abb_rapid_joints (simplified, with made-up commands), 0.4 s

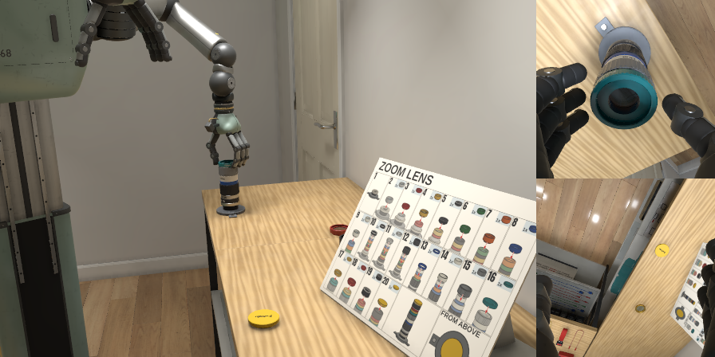R joints 135 -2 -116 81 -71 48 81, 515 45 1348, 0 0 -100, 0 100 0, 126, tips 0 -75 145, 23 74 147, 0 74 147, -23 74 147. L joints 75 134 -113 126 -56 -10 96, 84 549 1012, 0 0 -100, -95 -32 0, 67, tips 0 42 145, 23 -41 146, 0 -42 147, -23 -41 147. Torso joints 923. Base. Camera 1449 -395 1363, -76 61 -24, 64 77 -5
T_ROB_R: MoveAbsJ [134.8,-1.8,-115.6,81.4,-70.9,48.1,81.1], v10, fine, tool0;
T_ROB_R: g_MoveTo 126.1;
T_ROB_R: Set_thumb [0.0,-75.3,145.1];
T_ROB_R: Set_index [23.0,73.6,146.7];
T_ROB_R: Set_middle [0.0,73.6,146.7];
T_ROB_R: Set_ring [-23.0,73.6,146.7];
T_ROB_L: MoveAbsJ [75.1,134.1,-113.1,126.1,-56.0,-10.2,95.5], v10, fine, tool0;
T_ROB_L: g_MoveTo 66.5;
T_ROB_L: Set_thumb [0.0,41.8,145.0];
T_ROB_L: Set_index [23.0,-40.5,146.4];
T_ROB_L: Set_middle [0.0,-42.5,146.7];
T_ROB_L: Set_ring [-23.0,-40.9,146.7];
Set_torso [922.6];
Set_base [0.0,0.0,0.0];

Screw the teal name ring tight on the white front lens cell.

T_ROB_L: MoveAbsJ [75.0,134.0,-113.1,126.0,-55.9,-10.0,94.6], v10, fine, tool0;
T_ROB_L: g_MoveTo 51.1;
T_ROB_L: Set_thumb [0.0,33.7,145.0];
T_ROB_L: Set_index [23.0,-31.7,146.4];
T_ROB_L: Set_middle [0.0,-32.2,146.7];
T_ROB_L: Set_ring [-23.0,-32.2,146.7];
Set_base [0.1,0.0,0.0];
